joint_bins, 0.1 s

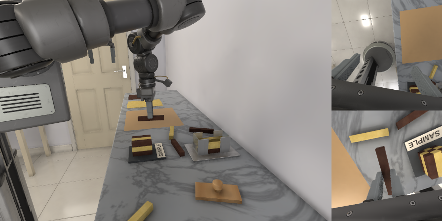R joints 105 -1 -107 109 -70 8 50, 424 -2 108, 2 -1 -100, -51 -86 -1, 16. L joints 157 54 -120 140 -79 43 -140, 323 343 324, 0 0 -100, 76 -65 0, 110. Torso joints 755. Base. Camera 138 -667 352, 45 84 -30, 87 -49 -3

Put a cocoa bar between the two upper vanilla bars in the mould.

128 138 124 127 128 127 113 26 128 128 128 128 128 128 128 255 128 128 128 128
